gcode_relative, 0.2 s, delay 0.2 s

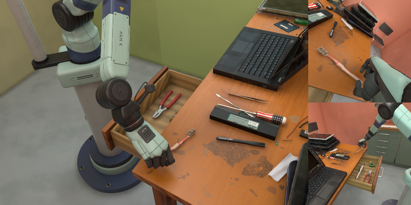R 209 -608 775, 1 0 -100, 59 -81 0, 13, tips 17 27 106, 17 67 108, 6 44 74, -10 41 65, -21 39 59. Camera 173 -1063 1447, 7 71 -70, 98 -20 -10

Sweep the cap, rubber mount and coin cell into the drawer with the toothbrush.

G91 G1 X-11.8 Y16.0 Z29.5 A0.0 B0.0 C0.0 S63.7
M100 (thumb) 0.2 -21.7 7.5
M100 (index) 0.2 18.6 2.3
